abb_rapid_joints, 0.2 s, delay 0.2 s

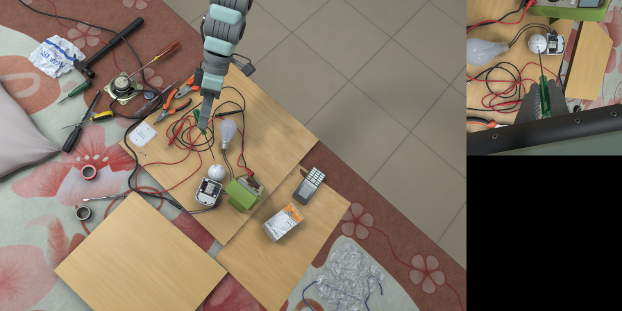R joints -41 -13 16 21 39 -2 77, 346 3 168, 49 36 -80, 55 58 60, 17. Torso joints 454. Base. Camera 601 297 1013, -29 -19 -94, -77 62 11
MoveAbsJ [-40.9,-13.2,15.8,20.7,39.1,-2.5,77.5], vmax, fine, tool0;
g_MoveTo 16.7;
Set_torso [453.7];
Set_base [0.0,0.0,0.0];

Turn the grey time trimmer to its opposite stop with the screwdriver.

MoveAbsJ [-40.4,-13.1,16.2,20.8,41.0,-3.0,79.0], vmax, fine, tool0;
g_MoveTo 1.5;
